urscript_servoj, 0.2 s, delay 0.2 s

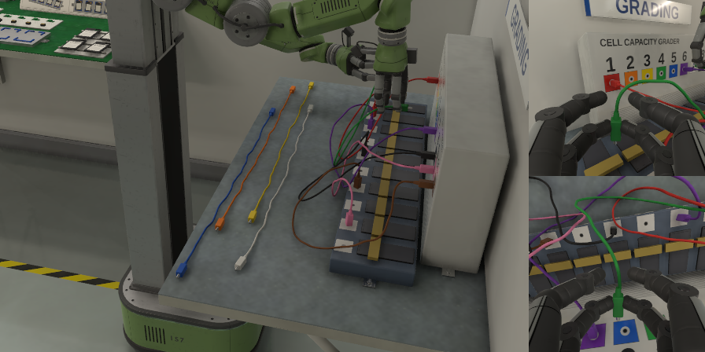R joints -5 -10 64 57 48 -131 -28, 536 -157 183, 12 1 -99, 16 99 3, 23, tips 18 -20 147, 18 20 147, -18 12 146, -18 -10 146. L joints 11 -23 11 84 129 -52 -24, 510 116 153, 87 -48 6, -47 -87 -11, 23, tips 18 20 147, 18 -19 146, -18 -11 145, -18 10 146. Torso joints 828. Base. Camera 535 -1454 816, -18 81 -55, 97 23 2
servoj([-0.0880, -0.1715, 1.1110, 0.9951, 0.8311, -2.2824, -0.4936]) # right
rq_move(208) # right
set_thumb([0.018, -0.020, 0.147]) # right
set_index([0.018, 0.020, 0.147]) # right
set_middle([-0.018, 0.012, 0.146]) # right
set_ring([-0.018, -0.010, 0.146]) # right
servoj([0.1836, -0.4055, 0.1992, 1.4580, 2.2542, -0.9045, -0.4125]) # left
rq_move(209) # left
set_thumb([0.018, 0.020, 0.147]) # left
set_index([0.018, -0.019, 0.146]) # left
set_middle([-0.018, -0.011, 0.145]) # left
set_ring([-0.018, 0.010, 0.146]) # left
set_torso([0.828])
set_base([0.000, 0.000, 0.0000])

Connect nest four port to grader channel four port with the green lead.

servoj([-0.1749, 0.1089, 0.9384, 0.7946, 0.8672, -2.3326, -0.5277]) # right
rq_move(207) # right
set_middle([-0.018, -0.039, 0.100]) # right
set_ring([-0.018, 0.041, 0.099]) # right
servoj([0.1291, -0.4511, 0.1825, 1.4077, 2.4463, -0.7794, -0.5935]) # left
rq_move(208) # left
set_middle([-0.018, 0.039, 0.101]) # left
set_ring([-0.018, -0.040, 0.101]) # left
set_torso([0.829])
